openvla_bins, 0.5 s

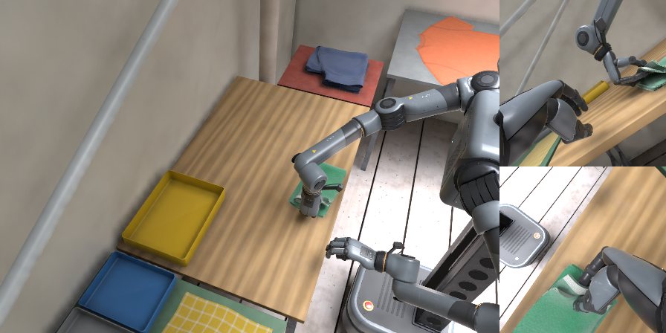R 249 146 1463, 31 3 95, -32 94 7, 9, tips 9 13 124, 23 35 118, 6 43 120, -13 48 121. L 282 281 1285, -59 31 74, 70 66 28, 25, tips 17 -26 123, 25 -68 124, 6 -68 124, -14 -67 121. Base. Camera 1234, 0 -66 -75

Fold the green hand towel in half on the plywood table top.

129 126 128 128 128 128 0 135 143 128 128 138 133 128 132 131 128 128 128 128 128 128 128 128 128 68 128 128 128 128 128 128 128 128 128 128 128 128 128 128 128
